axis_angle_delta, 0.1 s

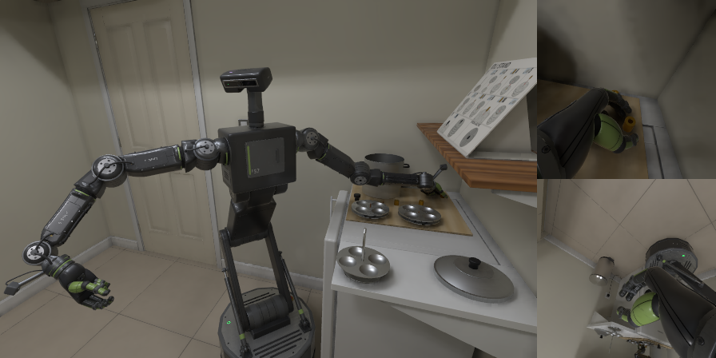R 300 -591 914, 64 77 -4, -12 6 -99, 17, tips 15 31 124, 24 62 125, 6 63 126, -10 40 66, -22 39 59. L 242 907 881, 32 70 -64, 90 -43 -2, 38, tips 15 -20 124, 24 -74 125, 6 -74 126, -10 -40 67, -21 -39 60. Base. Camera 1035 -405 1450, -86 38 -34, 42 91 -4

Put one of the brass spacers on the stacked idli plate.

right position: 0.0 0.0 0.0; rotation: 0.78 0.62 0.04 0.1; gripper: 1.7; thumb: 0.0 0.0 0.0; index: -0.1 0.0 0.0; middle: 0.0 0.0 0.0; little: 0.0 0.0 0.0
left position: -0.1 -0.1 -0.1; gripper: 3.9; thumb: 0.0 0.0 0.0; index: 0.0 0.0 0.0; middle: 0.0 0.0 0.0; little: 0.0 0.0 0.0
base: 0.0 0.0 0.0
